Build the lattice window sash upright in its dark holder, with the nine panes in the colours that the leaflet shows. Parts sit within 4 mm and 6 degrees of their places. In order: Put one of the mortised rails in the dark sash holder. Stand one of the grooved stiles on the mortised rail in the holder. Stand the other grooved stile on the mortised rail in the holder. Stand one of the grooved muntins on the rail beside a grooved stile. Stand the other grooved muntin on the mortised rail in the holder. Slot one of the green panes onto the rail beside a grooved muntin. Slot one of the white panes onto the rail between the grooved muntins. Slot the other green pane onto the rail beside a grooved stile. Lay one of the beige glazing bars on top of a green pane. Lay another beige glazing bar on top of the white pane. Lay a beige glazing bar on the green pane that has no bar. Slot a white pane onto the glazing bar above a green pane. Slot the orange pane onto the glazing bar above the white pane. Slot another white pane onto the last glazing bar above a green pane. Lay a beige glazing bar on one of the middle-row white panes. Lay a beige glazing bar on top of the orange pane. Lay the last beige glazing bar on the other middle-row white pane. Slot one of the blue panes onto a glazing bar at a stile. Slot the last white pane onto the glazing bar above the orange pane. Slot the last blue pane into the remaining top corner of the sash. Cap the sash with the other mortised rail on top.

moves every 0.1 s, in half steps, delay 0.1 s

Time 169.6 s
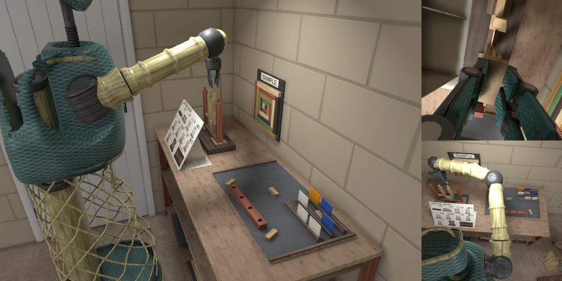C527 R499624684500600499596500529021e496549567

R493524515
R499512504501498498500
hold
R498500499500500500500
hold
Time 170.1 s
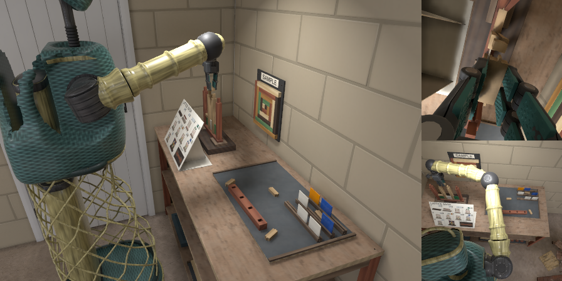C527 R498628688501600500594499533021e496551569

hold
hold
R498506499
R498512499
R498522499
R498528499
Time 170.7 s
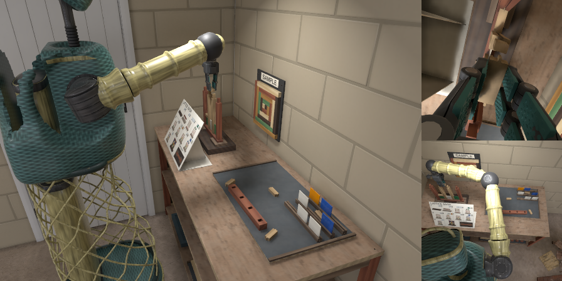C527 R498630687500600500594500533021e496552569

R500532500e504520501
R500532500e505522504
R500536500e504520501
R500538500e504520501
R498548499e505526504
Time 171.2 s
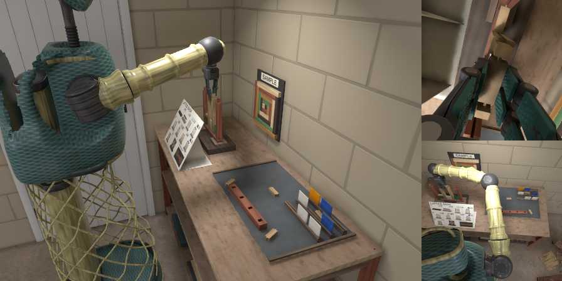C527 R498639687500600500594500533021e497558569

R498558499e505530504
R500564500e504534508
R500562500
R500548500
R500532500
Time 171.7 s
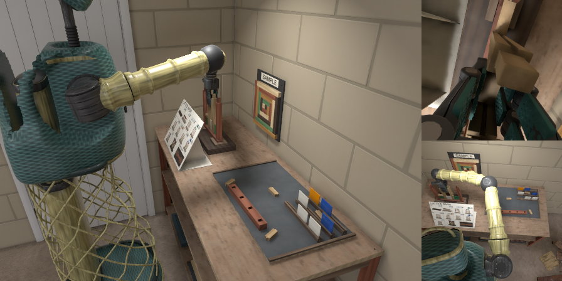C527 R498655687500600500594500533021e498566571

R500516500
R500504500
hold
hold
R500500500500500500519
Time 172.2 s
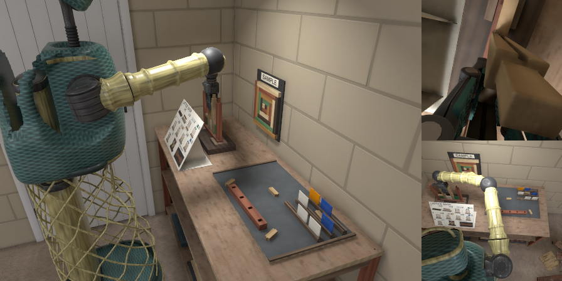C527 R498659687500600500594500533021e498567572

hold
hold
hold
hold
hold
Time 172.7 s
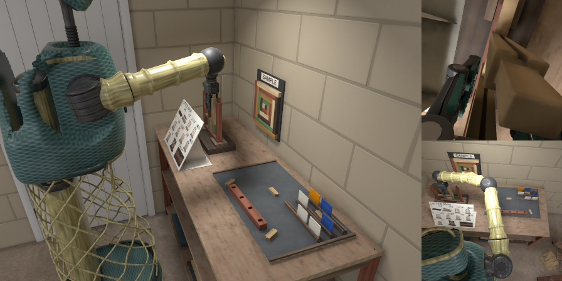C527 R498659687500600500594500533040e498567572

hold
R498476499
R498448499e501476493
R498418499e499462489
R500402497e495450486
R502398491500502500500e498448480
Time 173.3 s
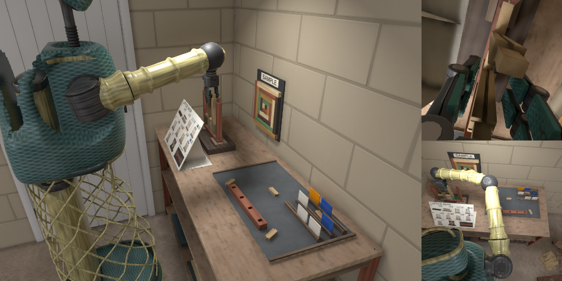C527 R498642687501600500594499533040e497558569

R502410478499506502500e501450473
R506430454499510502500e511454453
R511450430500516500500e521456430
R514468410500520500500e526462414
R518484398499524502500e528470405
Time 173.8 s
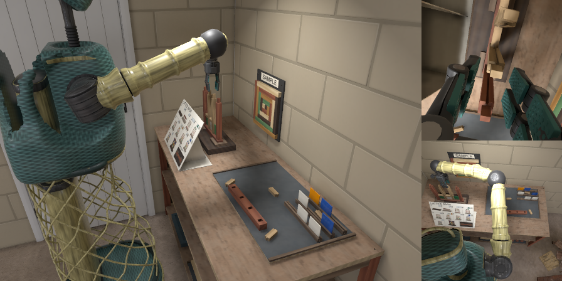C527 R500625672501600501598499521040e502545553

R518498395499524502500e526476401
R516508398499524502500e522480406
R514516400499524502500e520488409
R516526401499524502500e517494412
R516540404499522502500e515502415
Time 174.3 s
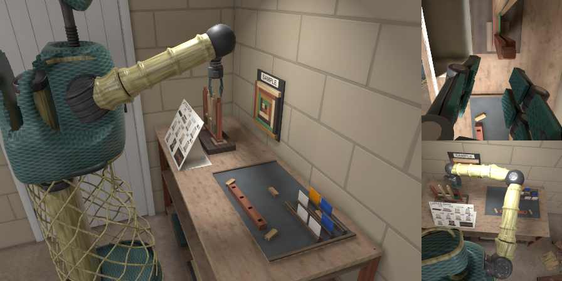C527 R504627644501600501600499498040e508540527

R516548408499520502500e513508421
R513554411499520502500e512514426
R513560411499520502500e511516427
R513564411499520502500e510520429
R515566413498520499500e507522432
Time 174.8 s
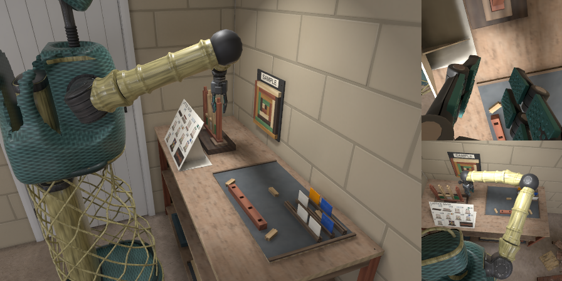C527 R509643619500600501598500479040e511544505

R513566414498520499500e506524434
R512566416499520502488e504526432
R512566416499520502500e502526433
R514566417500520500500e499528436
R514568417500520500500e499530436
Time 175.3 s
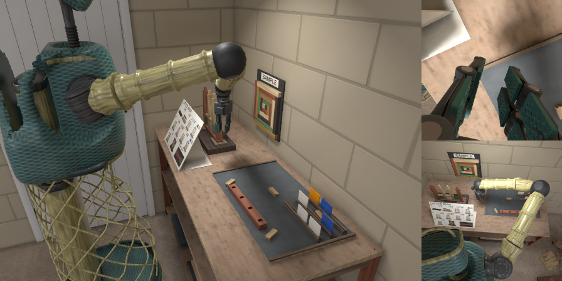C527 R513662595500600500592500460028e512551487

R511570417500520500500e498532438
R513570419498518499500e495532441
R513570419498518499500e494536442
R513570419500520500500
R513570421500518500500
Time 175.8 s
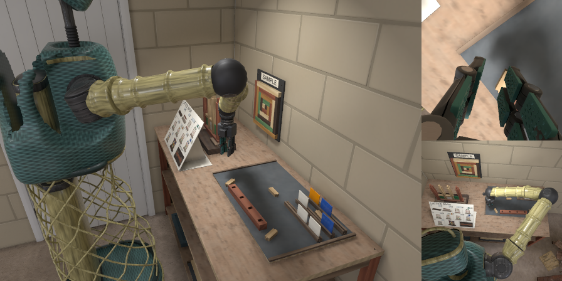C527 R516682572500600500583500444028e511561469

R511572430500516500500e492536455
R507568445500512500500e494540465
R504556465498508499500e499532482
R503536482498506499500
R501520493
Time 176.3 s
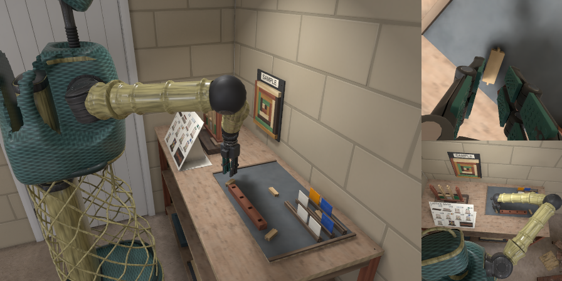C527 R519698559500600500576500435028e510570462

hold
hold
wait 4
R499500502
hold
hold
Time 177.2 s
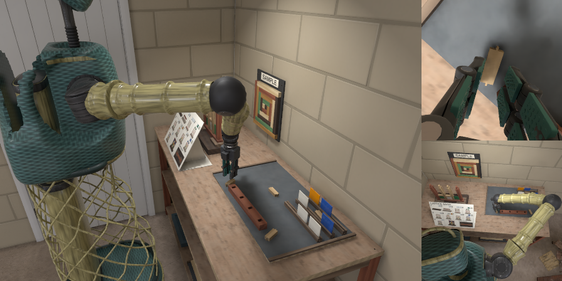C527 R519699558500600500576500435028e510570462

hold
R500512503500500500507
R501530506
R501544506
R500548503
R500536503
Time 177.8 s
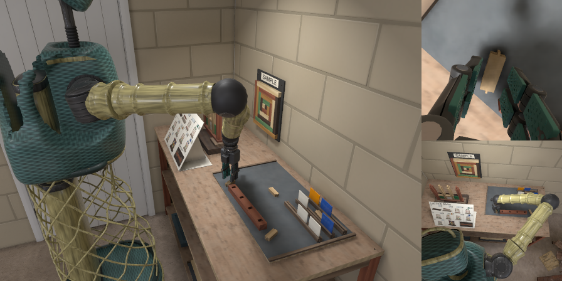C527 R519706559500600500576500435035e512574466

R497522500
R498510499
R500502500
hold
R500498500500500500465
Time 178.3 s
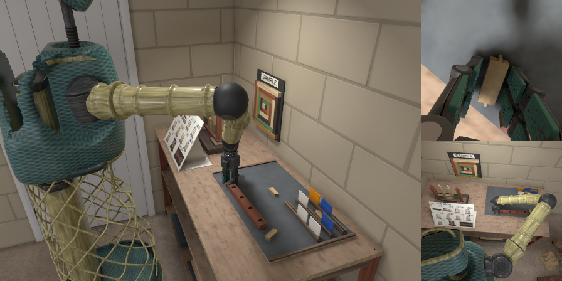C527 R519711559500600500576500435035e512576468

hold
hold
hold
hold
hold
R499482502
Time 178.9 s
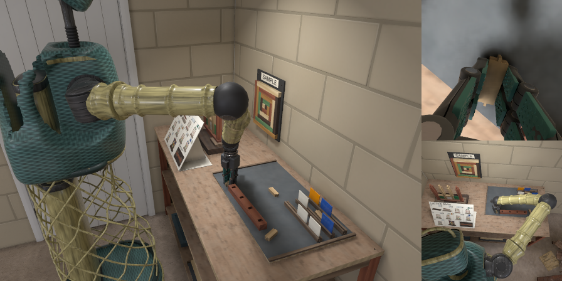C527 R519711559500600500576500435021e512576467

R500460503
R498438509500498500500
R494426521500496500500
R495422539500490500500e499456512
R493426555499484502500e505466526
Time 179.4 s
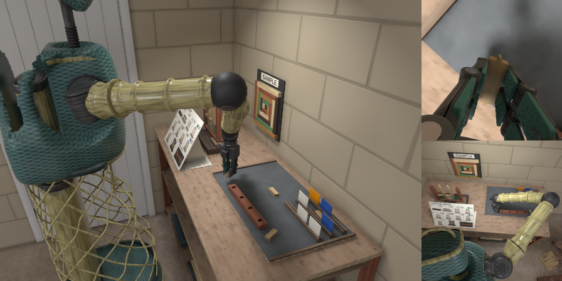C527 R518694564501600501579500438021e511565467

R492430569499482502500e507464546
R490432578500480500500e507464556
R487430581500478500500e506464558
R487430581500478500500e506468558
R489430580500478500500e504472556
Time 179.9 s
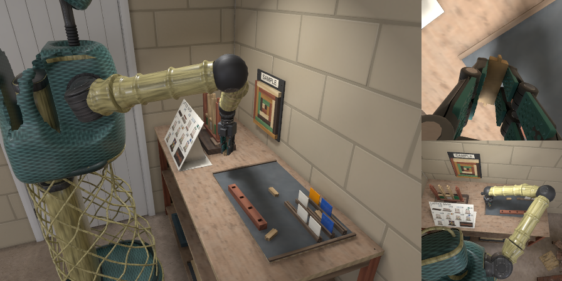C527 R515674585500600500589500455021e512555481

R490430578500478500500e501470557
R490430578500478500500e500470556
R490428578500478500500e497468556
R488426577500480500500e496470555
R488426577500480500500e496474555
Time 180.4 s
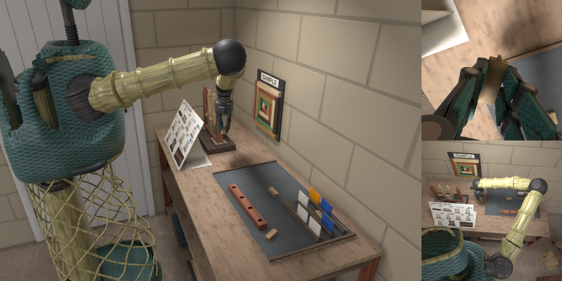C527 R512655606500600500597500474021e512547497

R490426575500478500500e494474556
R490428578500478500500e493476555
R489432580502480501500e492480559
R489438580502478501500e491482564
R488444584500476500500e490486568
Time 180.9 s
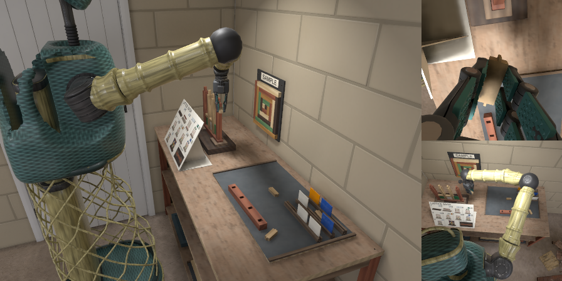C527 R510635628500600500600500495021e510540514

R487452589501476498500e490494575
R487460591501476498500e487498579
R488468594500474500500e486504583
R486476596500474500500e484510589
R488486594501474498500e483514588
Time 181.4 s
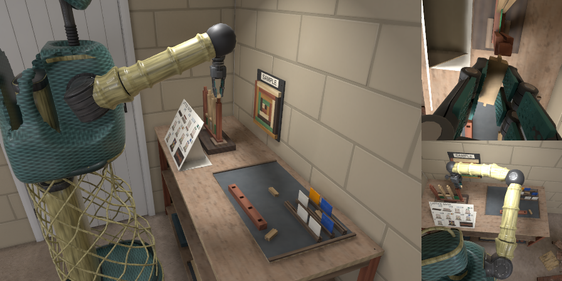C527 R506624654499600499598501519021e506540537

R489502580501478498500e485520572
R491514561501484498500e489522557
R496520538503490500500
R499520517
R500512503501498498500
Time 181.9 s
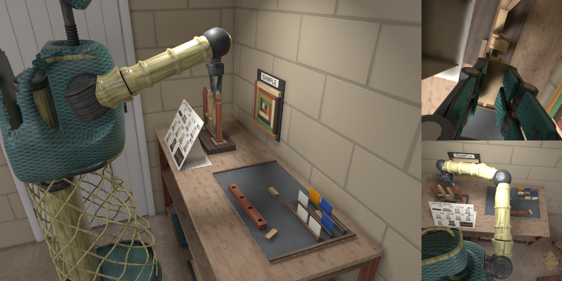C527 R504628669500600500595501532021e503546551

hold
R498500499500500500500
hold
hold
hold
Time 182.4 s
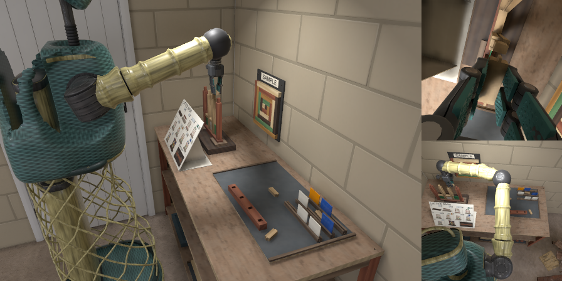C527 R504628669500600500594500533021e503546551

hold
R500500497
hold
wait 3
R500506500
R498512499
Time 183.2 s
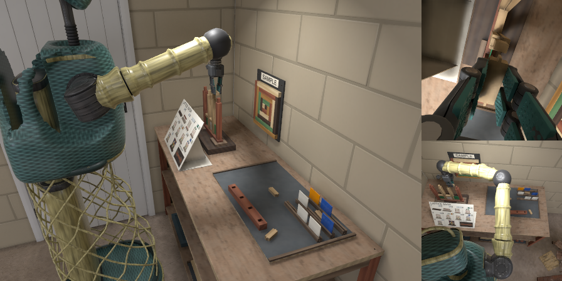C527 R504628668500600500594500533021e503546551

R498520499
R500528500
R500532500e506522502
R500532500
R500534500
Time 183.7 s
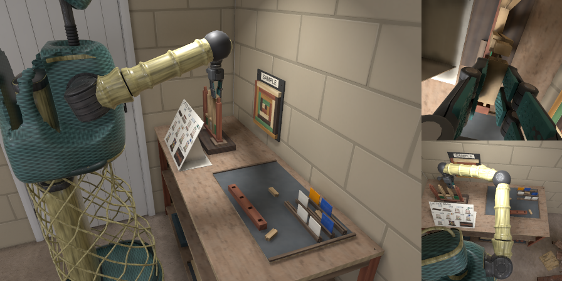C527 R504637668500600500594500533021e504550551

R500538500
R499548502e505526506
R499558502e507534508
R500562500e505532506
R500560500e505534506
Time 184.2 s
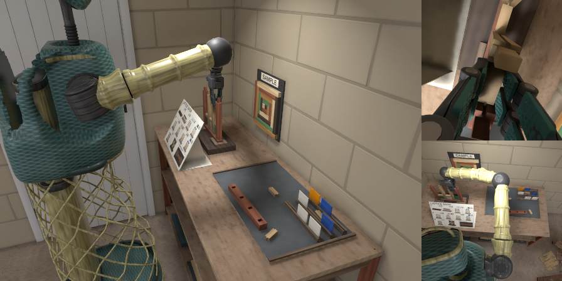C527 R504649668500600500594500533021e505557553

R498548499
R498534499
R500516500
hold
hold
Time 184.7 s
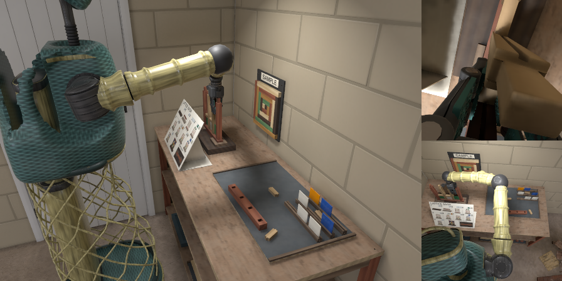C527 R504659668500600500594500533021e506561554

hold
R497500500500500500515
hold
hold
hold
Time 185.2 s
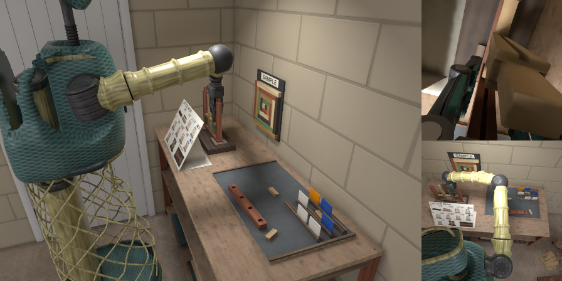C527 R504659668500600500594500533036e506561554

hold
hold
R500476500
R500448500e498474493
R500418500e496462489
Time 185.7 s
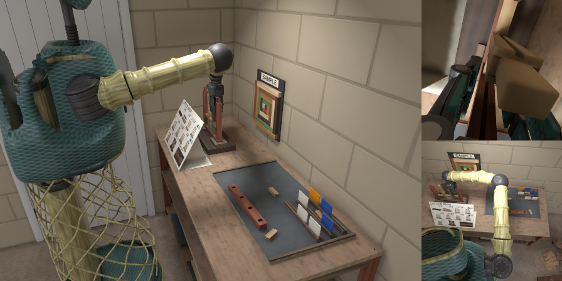C527 R504653668500600500594500533036e506558554

R500402497e494452485
R505400491e493448479
R512408481e496452472
R523432460e504464455
R535454439e512474439
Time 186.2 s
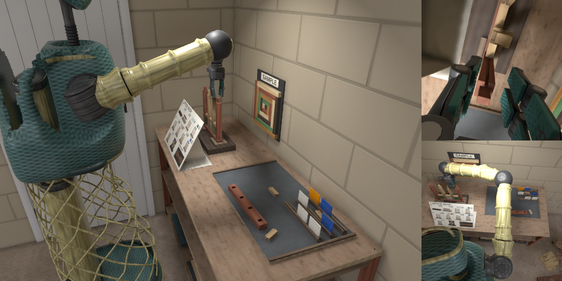C527 R507629663500600500594500533036e505545546

R547474420e517484422
R553486412e519492414
R554498408e519500411
R554504408e516502414
R553510409e513506414
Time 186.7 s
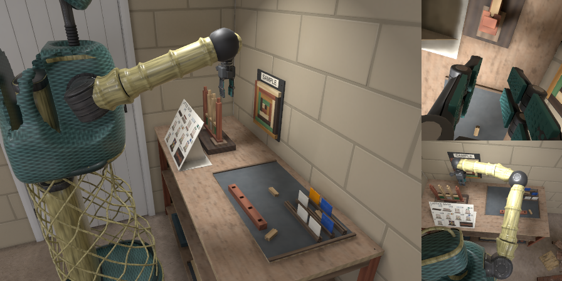C527 R521625639500600500594500533036e510543522

R553514409e510508419
R553522409e509514421
R553528412e506516424
R553534412e505518425
R551536411e504524427
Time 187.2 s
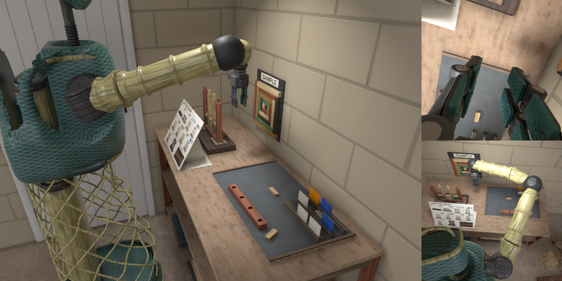C527 R536632614500600500594500533036e512547499

R551536411e501524427
R551536411e497520429
R551534411e496522434
R550534412e495524435
R552536414e494526439
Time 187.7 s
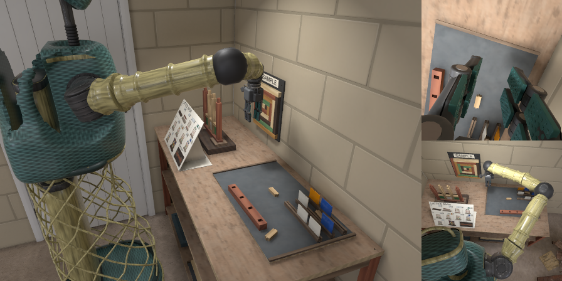C527 R551642589500600500594500533036e512554480

R552538414e491524440
R550538412e490524444
R550536412498500499490e489524446
R550538412e489526449
R551540415e488524453
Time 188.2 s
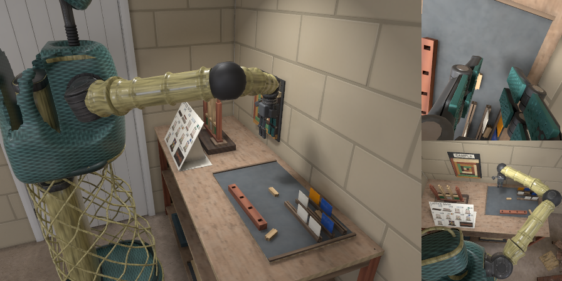C527 R565653565500600500594500533026e509561464

R551542415e487526455
R551544415e488528457
R549546414e490528464
R547546417e491524470
R548548418e491526473
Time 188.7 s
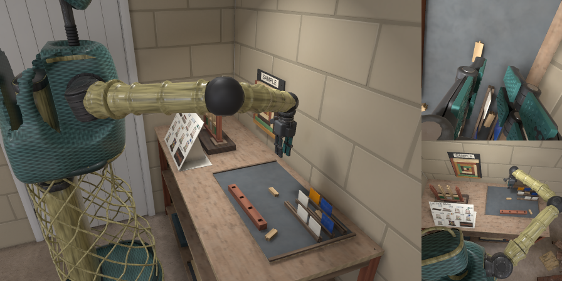C527 R580666541499600500594501533026e507569454

R548548418e491532473
R548548418501502498500
R547550420
R541552431
R533552445e499534494
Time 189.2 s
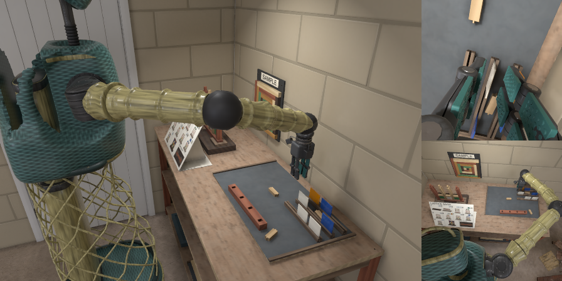C527 R593680519499600501595500532026e506577449

R521544463
R510534480
R502518494
hold
hold
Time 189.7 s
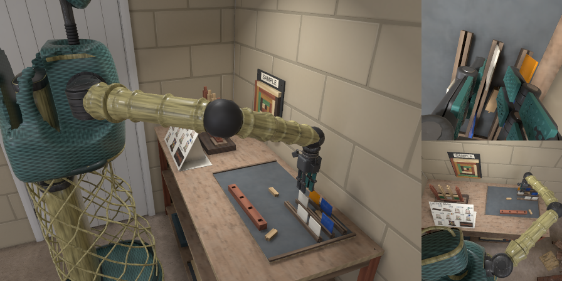C527 R596688513500600500595500532026e506582449

hold
hold
hold
R500498503
R499496504
hold
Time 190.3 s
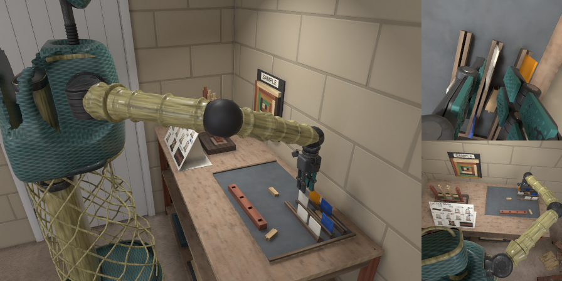C527 R596687513500600500595500532026e506582449

hold
hold
R499512502
R499526502
R500538500
R500542500
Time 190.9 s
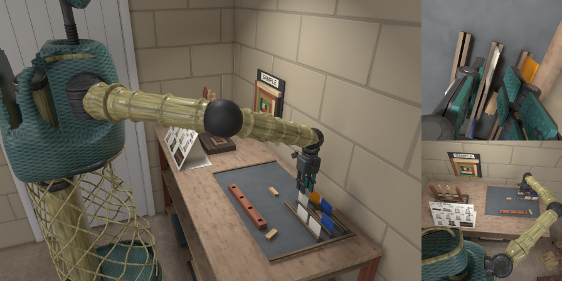C527 R596691514500600500595500532026e507584451

R497534500
R499520502
R499508502
hold
R497500500500500500474
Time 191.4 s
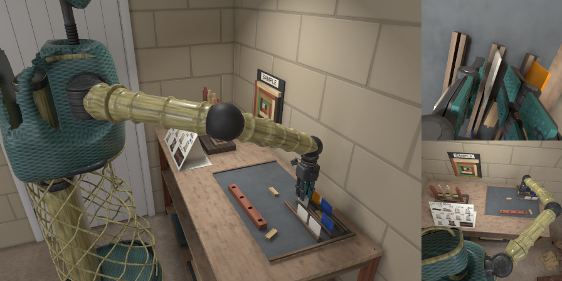C527 R596698514500600500595500532026e507586453

hold
R500498500
hold
R499498502
hold
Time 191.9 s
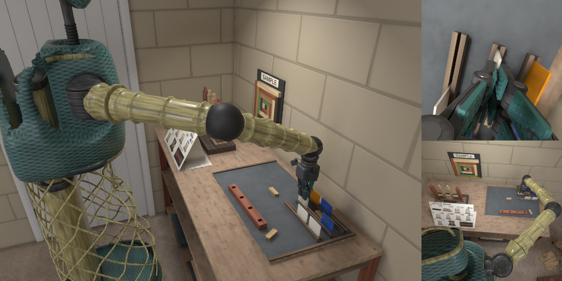C527 R596698513500600500595500532003e507587453

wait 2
R499486502e496502492
R499470502e494494488
R499446502
R498426506
R491418515500506500500
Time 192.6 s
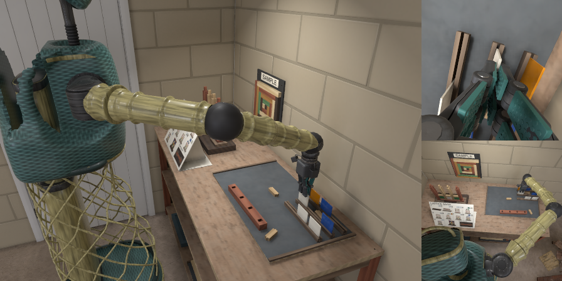C527 R596690514500600501595500532003e506582449

R484420528499514502500e493464489
R474432546499522502500
R467448563500528500500
R460458575500532500500
R459458579499536502500e507472523
